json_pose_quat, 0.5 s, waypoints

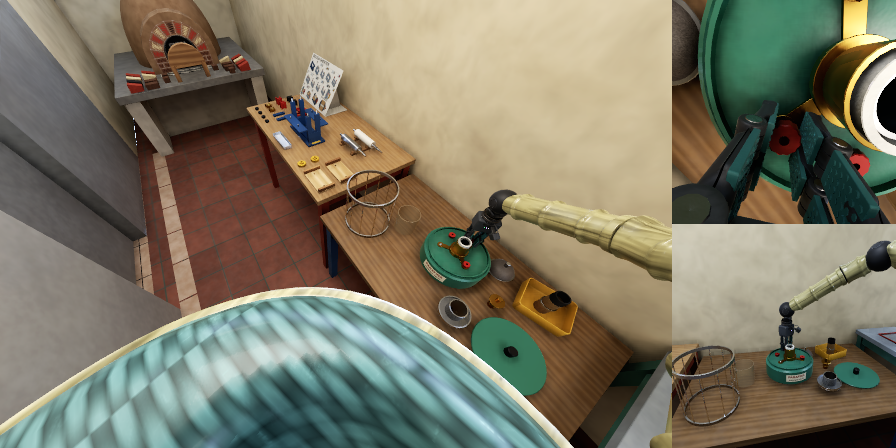R 881 -36 821, 0 0 -100, -39 92 0, 22. Base. Camera 106 49 1617, 46 40 -79, 66 -75 0
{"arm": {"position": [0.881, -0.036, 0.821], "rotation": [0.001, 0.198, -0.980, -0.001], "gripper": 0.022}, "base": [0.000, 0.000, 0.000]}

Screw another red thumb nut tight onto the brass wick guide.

{"arm": {"position": [0.882, -0.036, 0.817], "rotation": [0.001, 0.103, -0.995, -0.001], "gripper": 0.015}}
